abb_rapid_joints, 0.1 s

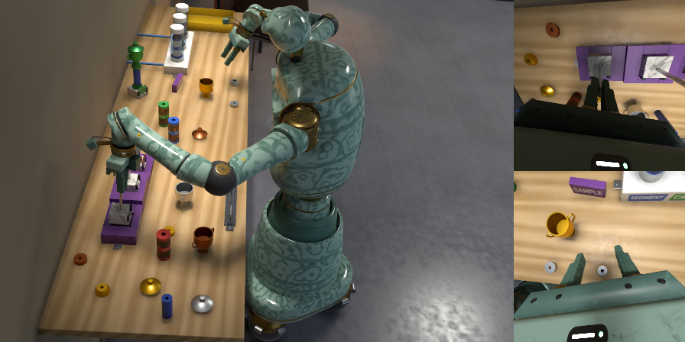R joints 109 125 -94 128 -106 74 -33, 340 -496 117, 49 13 -86, 26 -97 0, 54. L joints 96 49 -66 78 125 -134 -120, 601 376 160, 7 8 -99, -25 -96 -9, 7. Torso joints 225. Base. Camera 314 1604 1259, -6 -77 -63, -100 0 9
T_ROB_R: MoveAbsJ [109.0,124.6,-94.1,128.5,-106.5,74.1,-33.1], vmax, fine, tool0;
T_ROB_R: g_MoveTo 54.4;
T_ROB_L: MoveAbsJ [96.3,49.0,-66.4,78.3,125.0,-133.6,-119.9], vmax, fine, tool0;
T_ROB_L: g_MoveTo 7.3;
Set_torso [225.4];
Set_base [0.0,0.0,0.0];

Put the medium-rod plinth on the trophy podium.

T_ROB_R: MoveAbsJ [109.0,124.6,-94.2,128.4,-106.5,74.1,-33.1], vmax, fine, tool0;
T_ROB_L: MoveAbsJ [94.9,50.3,-66.4,83.2,122.2,-132.0,-118.4], vmax, fine, tool0;
T_ROB_L: g_MoveTo 0.0;
Set_base [-0.1,0.0,0.0];
